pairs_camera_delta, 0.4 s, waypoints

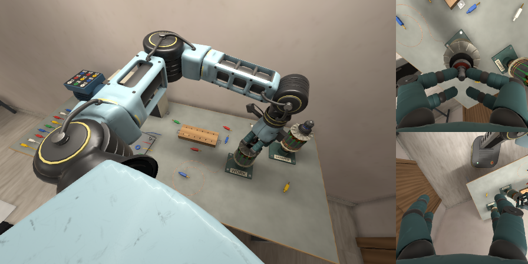R 436 169 -55, 0 59 81, -74 -54 39, 112, tips 19 -66 131, 19 66 131, -19 66 131, -19 -66 131. L 203 45 501, 0 58 82, 85 -44 31, 11, tips 19 13 108, 19 -14 109, -19 -15 109, -19 15 109. Base. Head 42 54. Camera 645, 0 -59 -81

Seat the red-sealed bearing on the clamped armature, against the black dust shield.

R: position x=+1 y=-1 z=+1 rotation rx=-0.1 ry=-0.1 rz=+0.0 | L: position x=-1 y=+9 z=+12 rotation rx=-1.1 ry=+0.3 rz=-0.1 grip=+16 thumb thumb_x=+0 thumb_y=+5 thumb_z=+5 index index_x=+0 index_y=-10 index_z=+9 middle middle_x=+0 middle_y=+0 middle_z=+0 ring ring_x=+0 ring_y=+0 ring_z=+0 | base forward=+0 left=+0 turn_left=+0.0 | head pan=-0.1 tilt=+0.0
